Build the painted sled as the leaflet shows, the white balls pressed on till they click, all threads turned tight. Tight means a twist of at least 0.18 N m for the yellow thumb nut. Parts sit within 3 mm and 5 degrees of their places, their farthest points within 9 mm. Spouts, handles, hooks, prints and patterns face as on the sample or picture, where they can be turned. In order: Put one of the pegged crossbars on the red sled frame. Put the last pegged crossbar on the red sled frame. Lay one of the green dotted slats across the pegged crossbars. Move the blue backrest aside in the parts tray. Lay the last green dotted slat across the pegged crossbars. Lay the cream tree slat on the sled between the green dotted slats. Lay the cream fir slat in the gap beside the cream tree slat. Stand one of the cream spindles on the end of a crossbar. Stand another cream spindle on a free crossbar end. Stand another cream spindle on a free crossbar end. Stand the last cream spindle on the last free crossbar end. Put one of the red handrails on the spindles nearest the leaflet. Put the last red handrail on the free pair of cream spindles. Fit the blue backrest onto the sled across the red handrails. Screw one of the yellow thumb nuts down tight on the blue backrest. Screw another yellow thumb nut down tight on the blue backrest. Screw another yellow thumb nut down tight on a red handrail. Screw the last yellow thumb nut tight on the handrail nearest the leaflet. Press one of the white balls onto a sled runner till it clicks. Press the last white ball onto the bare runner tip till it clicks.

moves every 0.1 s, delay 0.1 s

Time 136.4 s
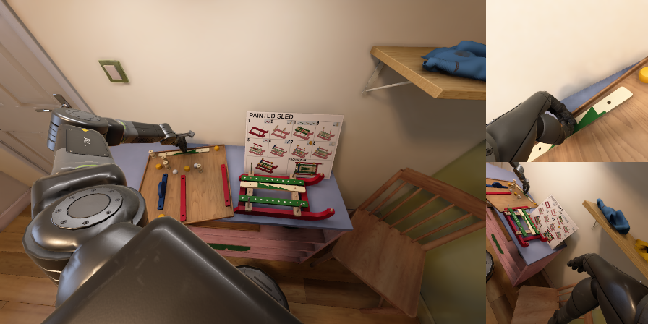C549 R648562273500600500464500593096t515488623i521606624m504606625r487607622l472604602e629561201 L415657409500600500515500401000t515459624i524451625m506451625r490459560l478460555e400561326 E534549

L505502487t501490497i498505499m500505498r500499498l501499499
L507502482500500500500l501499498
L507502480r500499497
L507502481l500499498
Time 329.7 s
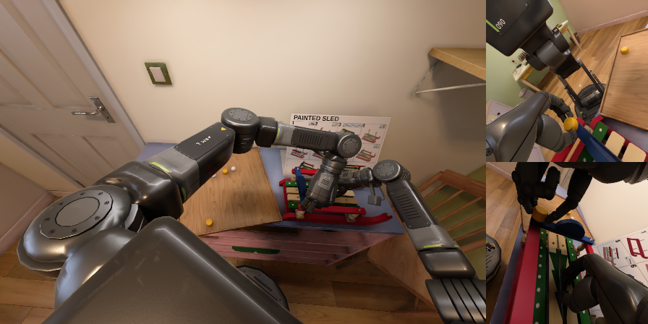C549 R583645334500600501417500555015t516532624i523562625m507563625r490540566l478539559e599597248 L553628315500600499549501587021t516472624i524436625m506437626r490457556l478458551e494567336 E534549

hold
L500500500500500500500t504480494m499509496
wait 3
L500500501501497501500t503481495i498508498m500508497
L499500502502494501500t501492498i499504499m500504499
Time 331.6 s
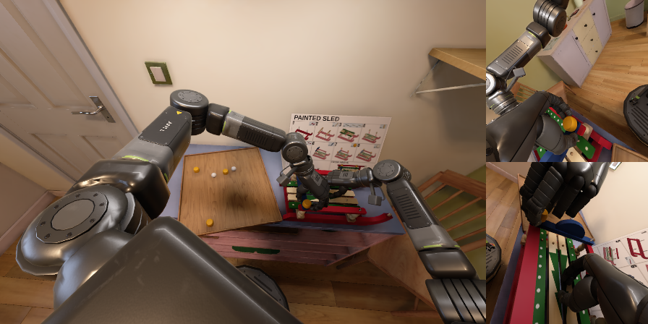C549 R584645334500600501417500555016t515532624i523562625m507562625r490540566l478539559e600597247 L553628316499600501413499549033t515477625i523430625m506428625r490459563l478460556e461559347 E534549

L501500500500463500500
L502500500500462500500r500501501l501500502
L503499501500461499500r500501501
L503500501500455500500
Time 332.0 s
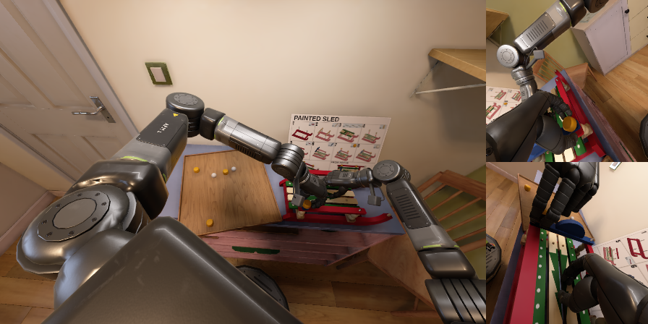C549 R584645334500600501417500555016t515532624i523562625m507562625r490540566l478539559e600597248 L552628315499600500400499500033t515477625i523430625m506429625r490459565l478461558e458563347 E534549

L503500501500446500500r500500501
Rt497486502 L503500501500441500500e542526488
L503499501501443500500
L503499500501462501500
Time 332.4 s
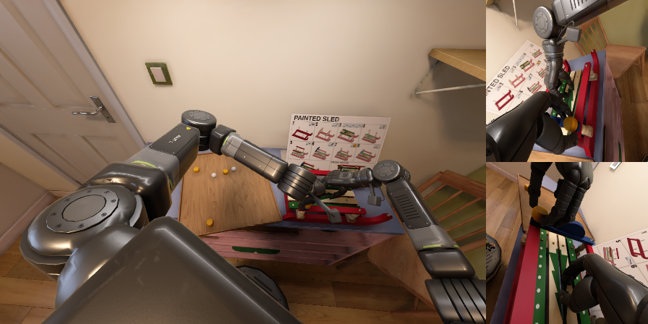C549 R584645334500600501417500555016t515531624i523562625m507562625r490540566l478539559e600597248 L553628315500600499425500434033t515477625i523430625m506429625r490460566l479461560e468574343 E534549

L502500500501484501500
Rt498485503
Ri501500501m499500501
hold
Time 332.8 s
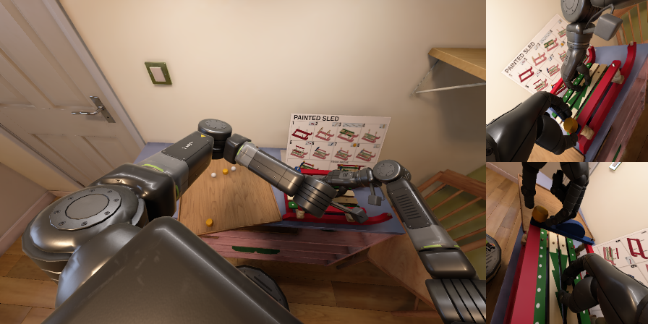C549 R583645334500600501416500555015t515532624i523563625m507563625r490540566l478539559e600597248 L553628315501600500452501412033t515477625i523430625m506429625r490460566l479461560e476578340 E534549

hold
Lt500497500i500502500m500502500
Rm500500499 L502500500499503500500t500494500i500505500m500505500
L502500501499507500500
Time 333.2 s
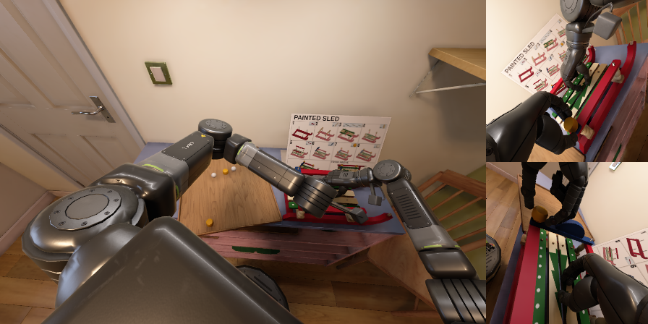C549 R583645335500600501417499555015t516532624i524562626m506562626r490540566l478539559e600597248 L553628315500600500451500413030t515476625i523431625m506430625r490460566l479461560e477578340 E534549

L501500501500513500500t500495500i500505500m500505500
Rt497486502 L501501501500527500500t500500499i500503500m500505500e478487509
Ri499501499 L501501501500539500500i500500499m500502500
L500500501500545500500t500487497i499505498m500504498r500500499l500500499
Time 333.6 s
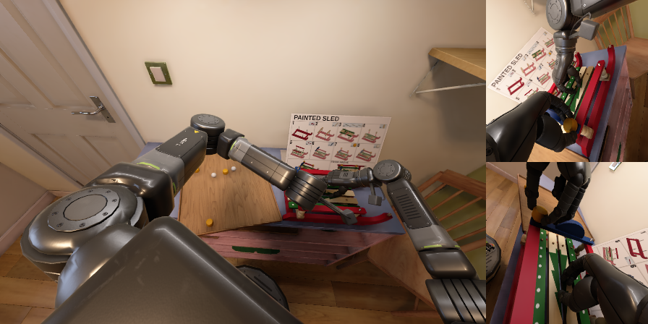C549 R583645335500600501417499555015t516532624i524562626m506562625r490540566l478539559e600597248 L553628316500600500429500430024t516474625i524435626m506435625r490460566l479461560e472575343 E534549

Rm500500501 L500500500500547500500t501475493i499510497m499508496r500500497l500500497e469479508
L501501500499547501500t503468488i498516495m499513494
Ri501500501 L501500500499545501500i498517495r500500497
L502500500499541500500m500514494r500500497l501499498e498472504
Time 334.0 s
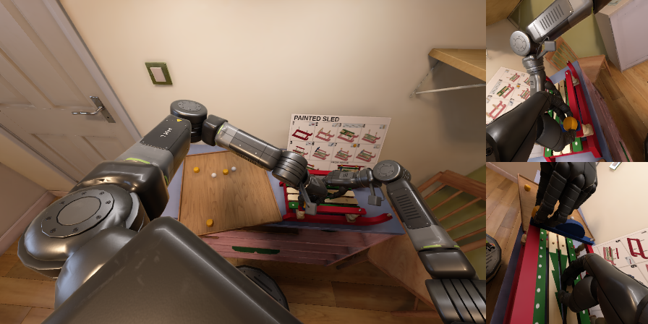C549 R584645334500600501417500555016t515532624i523563625m506562625r490540566l478539559e600597247 L553628315499600500401499489020t515470624i524434625m506436625r490460563l479460557e460567346 E534549

L502500500499536499500t503472489i497518494l501499498
Ri500499500 L502500500499533500500r500500497l501499498
Rm501501500 L502500500500533500500r500500497l500500498
L502500500500534500500t502475491i498515495m500512495l500500498e506517498
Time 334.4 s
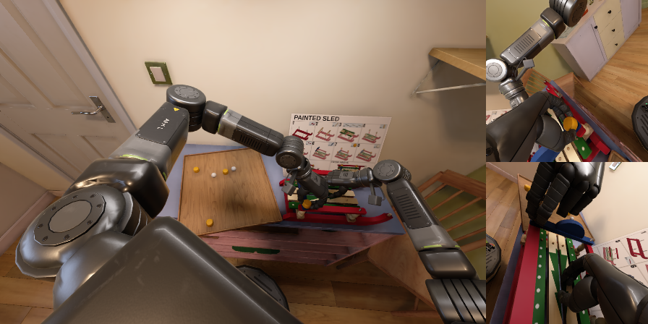C549 R584645334500600501417500555016t516531624i524563625m506562625r490540566l478539559e600597247 L553628316499600500408499539020t515470624i523435625m506436625r490460560l479459555e460558347 E534549

L501500500500536500500t503471489i498517494m499514494r500499497l500500498e509528496
L501500500500541500500t502474490i498516495m499513495l500500498
L501500499500545500500t502480493i498513496m500510496l500499498
Rt497487502m499500500 L501500499500547500500r499499499
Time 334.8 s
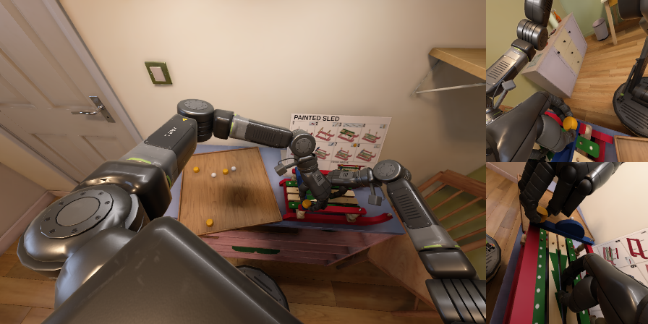C549 R583645334500600501417500555016t516531624i524562625m507563625r490540566l478539559e600597247 L553628316500600500442500581020t515470624i524435625m505436625r490459557l479459552e465566346 E534549

L501500500500547500500t502479493i498514496l500499499
L500500500500547501500t503475491i498515495m500512495r499499499e544500487
L500500500500547501500r500499499
L500500500500547500500e543492484
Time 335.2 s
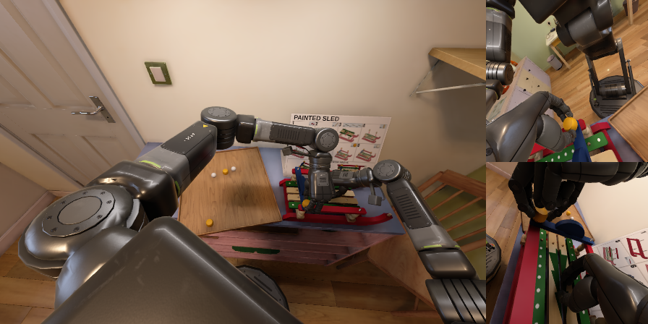C549 R583645334500600501417499555016t516532624i524563625m506563625r490540566l478539559e600597247 L553628315500600500505500600020t514471624i523435625m506436625r490458556l478458551e481569341 E534549

L500500500500540500500t504472489i498516494m499513494
L500499500500523501500t504470488m499514494r500499500e519493491
Rt497488503
Lm500513494
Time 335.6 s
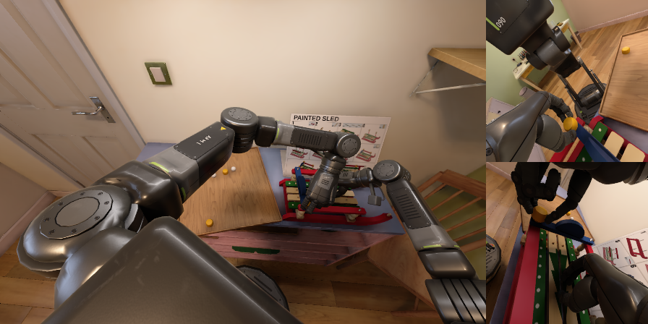C549 R583645334500600501416499555016t516532624i524563626m506563625r490540566l478539559e599597247 L553628315500600499548501588020t515471624i524436625m506437625r490457556l478458551e494567336 E534549

hold
Rt497486502 L500500500500500500500
hold
hold
